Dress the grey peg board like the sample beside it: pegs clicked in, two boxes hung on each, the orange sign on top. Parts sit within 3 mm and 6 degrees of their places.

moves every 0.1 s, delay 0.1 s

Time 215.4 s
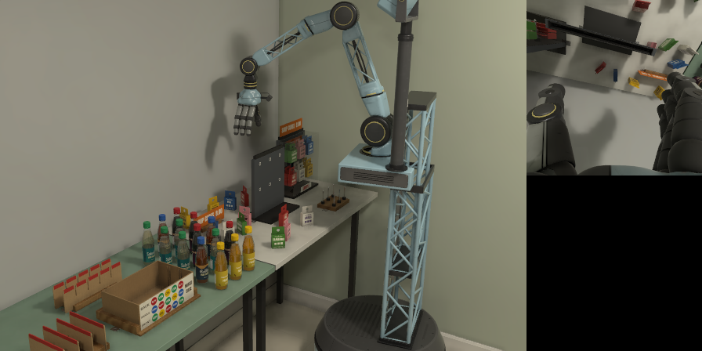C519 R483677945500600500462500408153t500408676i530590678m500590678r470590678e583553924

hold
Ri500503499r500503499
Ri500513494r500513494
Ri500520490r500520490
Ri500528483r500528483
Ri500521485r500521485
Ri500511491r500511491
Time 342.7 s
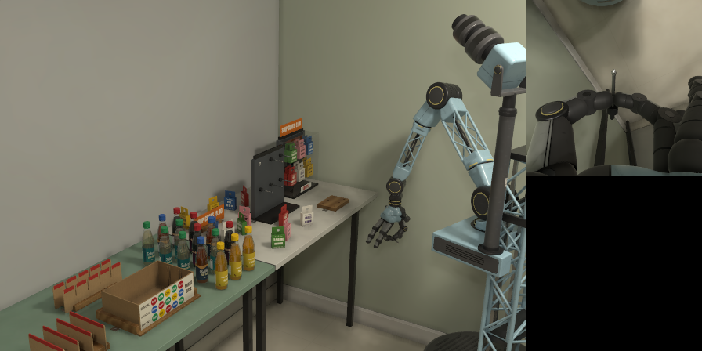C519 R651810930500600500410500456000t500486658i530615665m500508660r470615665e690634907

R501481499e499481501
R500484500e496483503
R500488500e496486503
R500492500e498491501
R501496499e500496499
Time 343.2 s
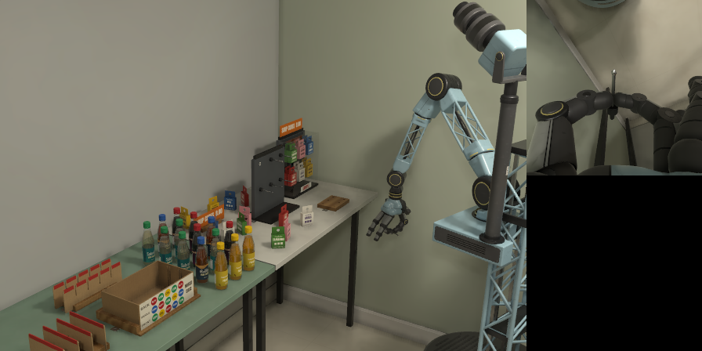C519 R651802930500600500410500456000t500486658i530615665m500508660r470615665e689626908

R500498500e501498499
Re500499500
hold
hold
hold
R500498500
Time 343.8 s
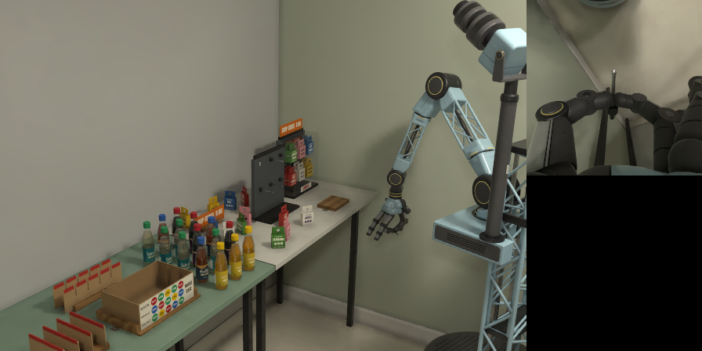C519 R651802930500600500410500456000t500486658i530615665m500508660r470615665e689625908

R500496500
R500492500e500493500
R500489500e499489500
R500486500e499485501
R501483499e500483501
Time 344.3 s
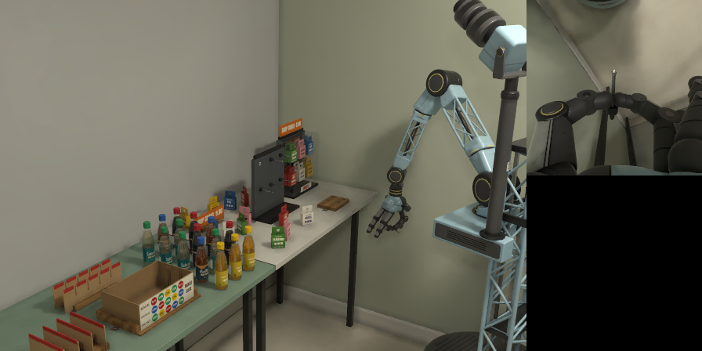C519 R651797930500600500410500456000t500486658i530615665m500508660r470615665e689621908

R501478500e500478500
R500475500e501476499
R499473500e503475498
R500474500e503476498
R500476500e502477499
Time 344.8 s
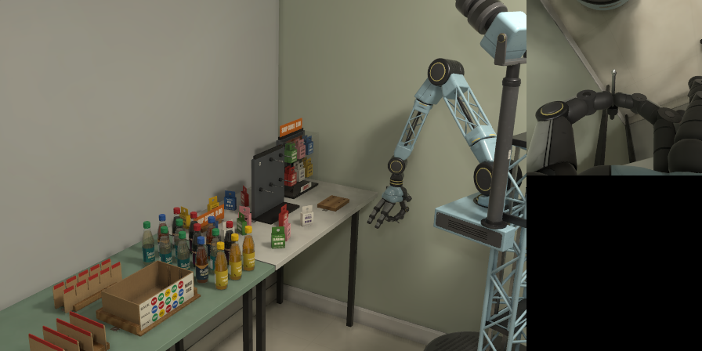C519 R651784930500600500410500456000t500486658i530615665m500508660r470615665e690608907

R500478500e501479500
R500479500e500479500
R500479500e500479500
R500480500e500480501
R500479500e500479500
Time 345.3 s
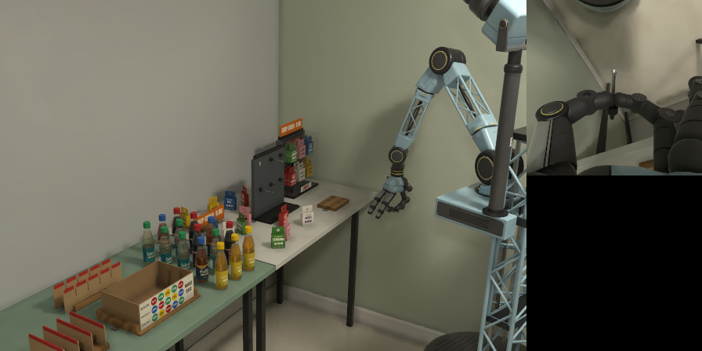C519 R651773929500600500410500456000t500486658i530615665m500508660r470615665e690597907

R500479500e500479500
R500478500e500479500
R500479500e500479500
R500480500e500480500
R500480500e500480500
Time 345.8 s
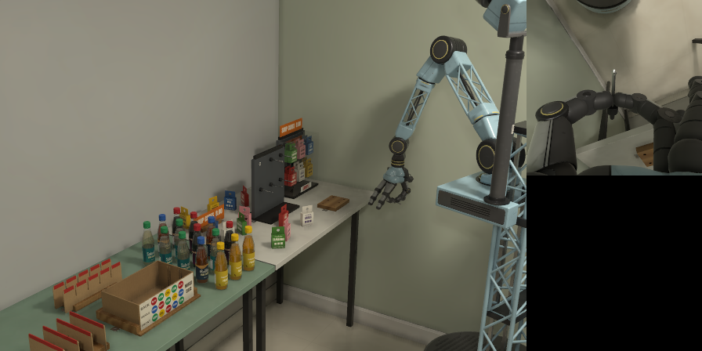C519 R651762930500600500410500456000t500486658i530615665m500508660r470615665e690586907

R500480500e500480500
R500480500e500480500
R500480500e500480500
R500480500e500480500
R500480500i500501500m500495496r500501500e500480501
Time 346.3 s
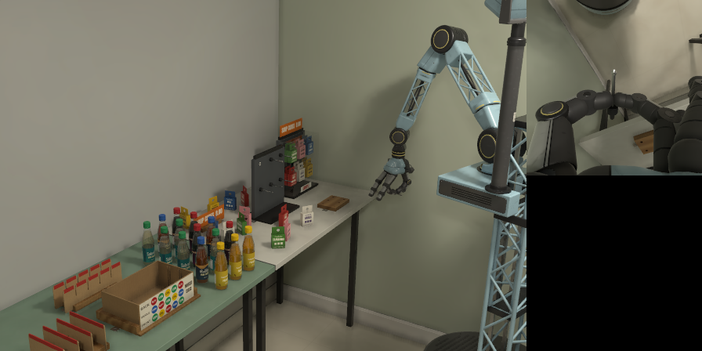C519 R651751930500600500410500456000t500486658i530615665m500508660r470615665e690575907

R500479500e500479500
R500479500e500479500
R500479500i500502498m500495497r500501499e500479500
R501478500i500503497m500495498r500502498e500479500
R500478500e500478500
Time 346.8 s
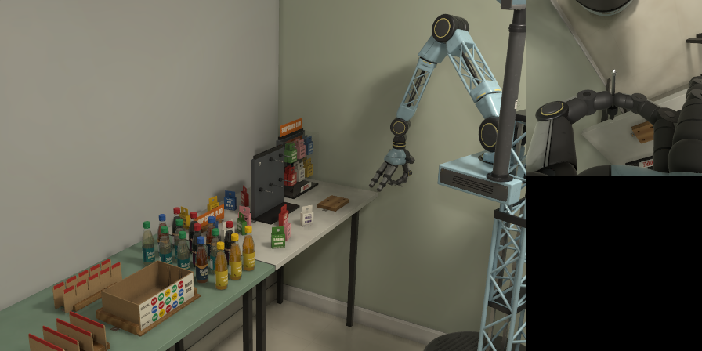C519 R651740930500600500410500456000t500486658i530617663m500508659r470617664e690564907

R500479500i500498501r500499500e500479500
R500480500e500480500
R500481500e500480500
R500480500e500480500
R500480500e500480500
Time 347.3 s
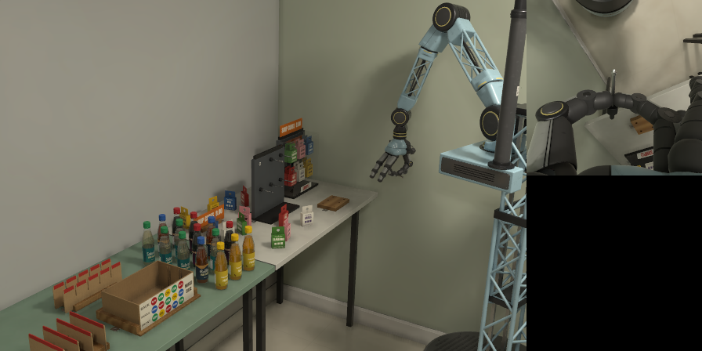C519 R651729930500600500410500456000t500486658i530616664m500508660r470616664e690553907

R500480500e500480500
R500480500e500480500
R500480500e500480500
R500481500e499481501
R500484500e497482502
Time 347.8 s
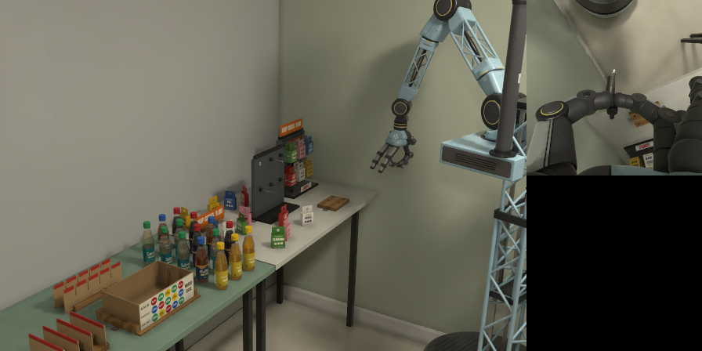C519 R651718930500600500410500456000t500486658i530616664m500508660r470616664e690543907

R500487500e496485503
R501491500e498490502
R501495499e499494500
Re500498499
R500498500
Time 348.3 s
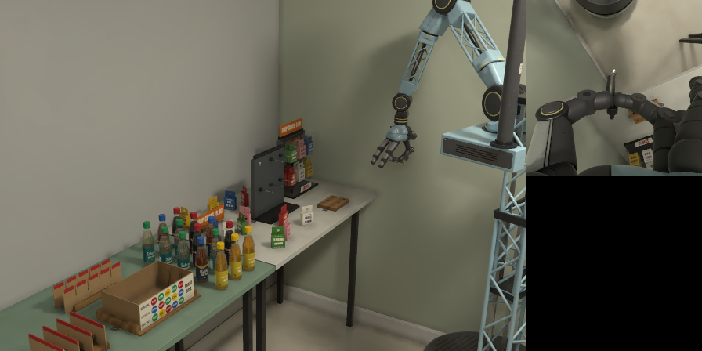C519 R651714929500600500410500456000t500486658i530616664m500508660r470616664e689538908

hold
hold
hold
B500500502
B501500510
B503500523
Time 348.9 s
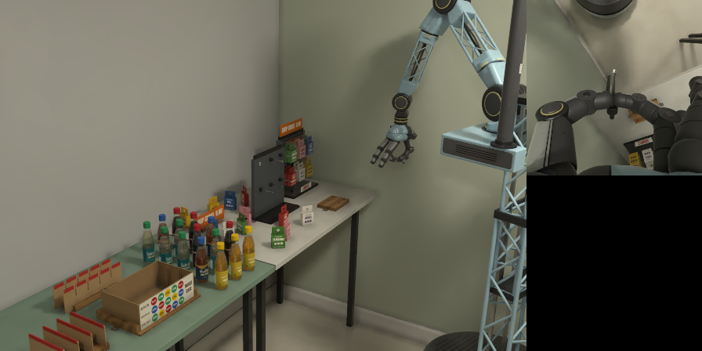C519 R651714929500600500410500456000t500486658i530616664m500508660r470616664e688538908

R499500499 B505500536
R498500499 B506500548
B507500557
R499499499 B508500565
R499500499500499500500 B509501570
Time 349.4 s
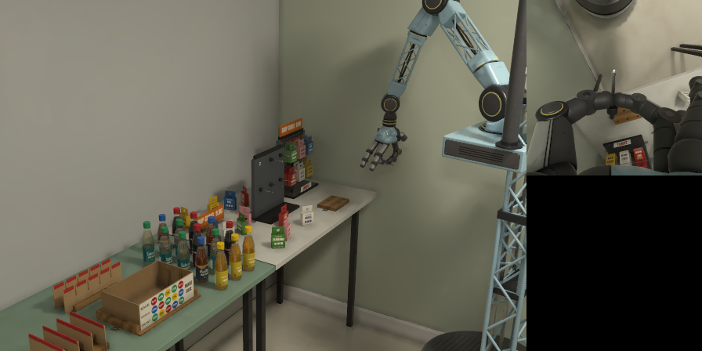C519 R631714916500600500419500442000t500486658i530616664m500508660r470616664e670538900

B509501572
B509501571
R501499500 B509501567
B508500562
B507500553
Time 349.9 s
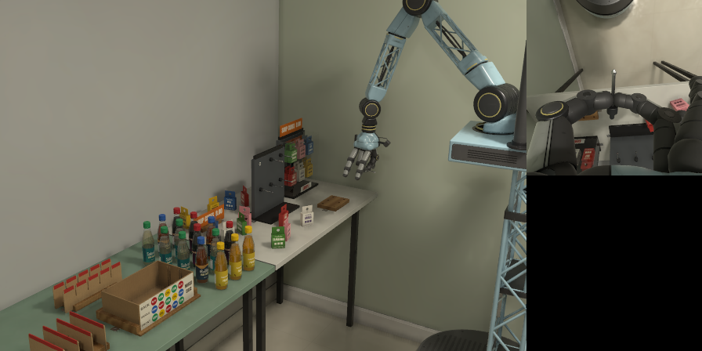C519 R605714889500600500437500422000t500486658i530616664m500508660r470616664e647538884

B506500543
R501499501 B504500531
B502500518
B503500506
R501500501500501500500 B510500500
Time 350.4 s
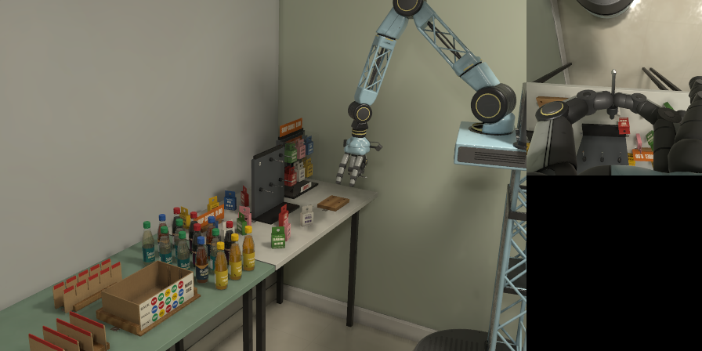C519 R596714874500600500447500415000t500486658i530616664m500508660r470616664e639538876

B521500499
R498501501 B534500499
B545500499
B553500499
B559500499
